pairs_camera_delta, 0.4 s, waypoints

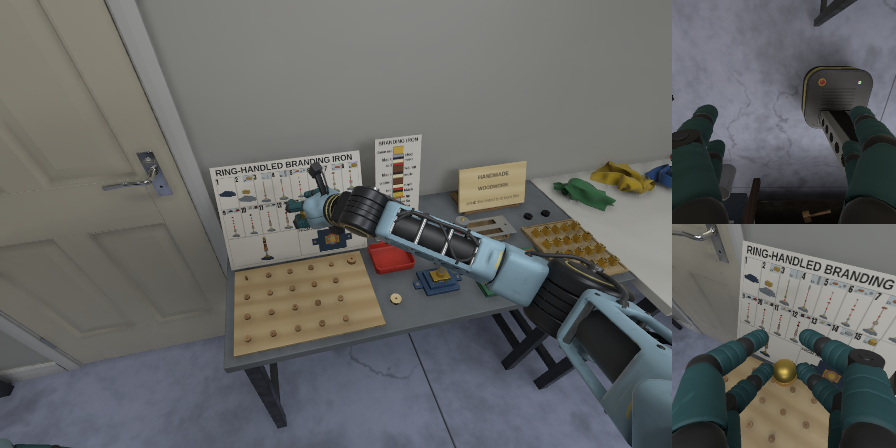R -72 -39 677, -53 -10 84, 78 -45 44, 26, tips 19 -21 131, 19 21 131, -19 19 133, -19 -18 133. L -402 337 389, 0 71 71, 98 -15 14, 112, tips 19 66 131, 19 -66 131, -19 -66 131, -19 66 131. Base. Head -12 45. Camera 1523, 0 -71 -71

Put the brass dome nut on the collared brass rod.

R: position x=+180 y=-10 z=-7 rotation rx=-0.3 ry=-9.4 rz=-8.9 index index_x=+0 index_y=+0 index_z=+0 middle middle_x=+0 middle_y=-13 middle_z=-4 ring ring_x=+0 ring_y=+13 ring_z=-4 | L: position x=+0 y=+0 z=+0 rotation rx=+0.0 ry=-0.1 rz=+0.1 | base forward=+0 left=+0 turn_left=+0.0
